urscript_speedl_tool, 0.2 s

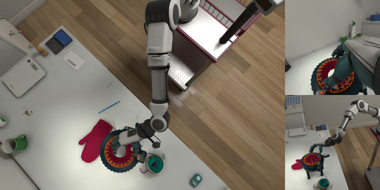R -76 808 -106, -16 74 -65, -99 -14 9, 76, tips 15 1 124, 21 92 126, 4 93 125, -12 94 122. Camera 1047, 0 98 19, 100 0 0

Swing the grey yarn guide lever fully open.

speedl(in_tool([-0.021, -0.005, 0.053, 0.00, 0.00, 0.00]), a=5)
rq_move(52)
set_thumb([0.000, 0.000, 0.000])
set_index([0.000, 0.000, 0.000])
set_middle([0.000, 0.000, 0.000])
set_ring([0.000, 0.000, 0.000])
